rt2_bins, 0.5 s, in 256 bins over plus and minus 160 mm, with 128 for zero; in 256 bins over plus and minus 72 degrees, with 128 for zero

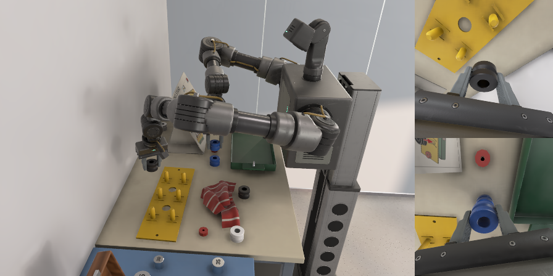R 397 -108 90, 0 1 -100, -97 -26 0, 44. L 629 100 115, 13 -22 -97, 86 50 0, 45. Base. Camera 328 1139 838, 7 -87 -49, -100 -8 0

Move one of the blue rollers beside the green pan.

0 121 22 123 128 128 128 176 83 29 114 128 128 128 172 128 128 128
